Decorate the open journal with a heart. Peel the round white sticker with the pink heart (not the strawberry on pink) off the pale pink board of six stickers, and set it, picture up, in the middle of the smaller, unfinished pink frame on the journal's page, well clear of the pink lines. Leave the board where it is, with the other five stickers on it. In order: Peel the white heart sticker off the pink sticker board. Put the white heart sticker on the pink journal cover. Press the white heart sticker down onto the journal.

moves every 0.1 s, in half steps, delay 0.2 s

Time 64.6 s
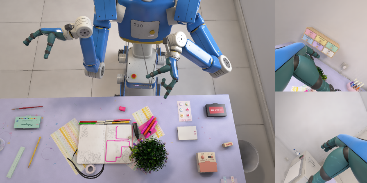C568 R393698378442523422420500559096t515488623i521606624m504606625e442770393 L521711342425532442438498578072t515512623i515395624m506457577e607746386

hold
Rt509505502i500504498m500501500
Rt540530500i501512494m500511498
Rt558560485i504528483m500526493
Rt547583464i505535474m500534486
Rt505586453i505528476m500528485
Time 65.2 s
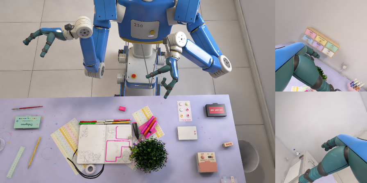C568 R393698378442523422420500559088t555515623i522616620m504619623e442770393 L521711342425532442438498578072t515512623i515395624m506457574e607746386

Rt482560464i502513487m500516488
Rt484528482i501505494m500509492
Rt489508496i501500500m501501499
Rt495496507i502496504m501472516
Rt490489514i502485512m501415511
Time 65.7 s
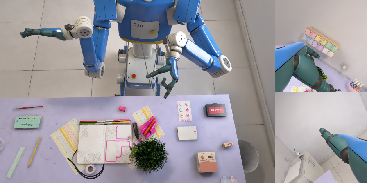C568 R393698378442523422420500559028t561601575i526640602m504649606e442770393 L521711342425532442438498578072t515512623i515395624m506457574e607746386

Rt483482516i502476516m501398468
Rt478485510m501429441
Rt483488505i501491505m501476450
Ri500498500
Rt497497501i500499500m500500494
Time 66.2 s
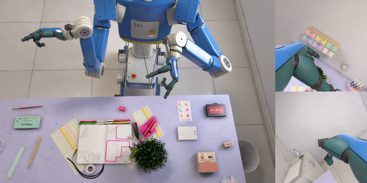C568 R393698378442523422420500559000t535583593i529612622m506540570e442770393 L521711342425532442438498578072t515512623i515395624m506457574e607746386

Rt500498501i500501499
Ri500500499
Ri501503498
Rt500499500
Ri501504498
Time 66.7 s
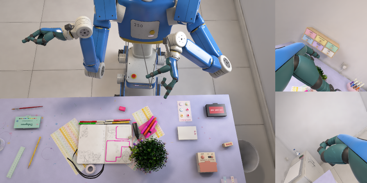C568 R393698378442523422420500559000t533578595i528606624m506540564e442770393 L521711342425532442438498578072t515512623i515395624m506457574e607746386

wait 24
R522488470503492501500 L509498487500502496500t500493502i500512502
R546480437505482502500 L520502471503504492500t500488501i500517498
R579476412507472506500 L535508460505506487500i500515496
R601478402510466507500e548486485 L545514458506508484500t500490499i500513486
R616482402510462507500e553488487 L549514463505510482500t500491494i501512485
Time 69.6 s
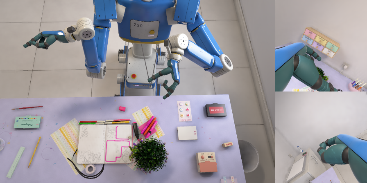C568 R401695367450525417414497551000t533578595i528606624m506540564e447767391 L525712337426537444440500580053t515502625i515412623m506457574e610746388

R621490413510462507500e556492492 L550518469505510482500t500488487i501510488
R627504432510462507500e562504501 L553524481505510482500t500489484i501510496
R633518449510462507500e560514512 L556530492505508482500t500489487i501510499
R637528464510462507500e549520517 L557536501507508481500t501489494i501510500
R639534472511462506500e530522517 L557536505507508481500t502490498i501505500
